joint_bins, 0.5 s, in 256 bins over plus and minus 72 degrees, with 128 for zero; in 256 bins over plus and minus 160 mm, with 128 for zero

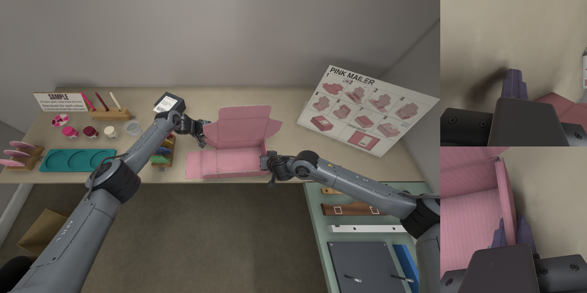R joints 58 48 -88 101 -37 -45 114, 551 -213 27, 57 4 -82, 7 -100 0, 13. L joints 62 9 -69 32 -47 9 109, 690 24 30, 29 -63 -72, 5 -74 67, 0. Torso joints 618. Base. Head 0 62. Camera 224 0 752, 47 0 -88, 0 -100 0

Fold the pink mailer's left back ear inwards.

128 128 128 128 128 128 128 11 121 141 134 150 127 120 131 0 128 128 128 128 128 128
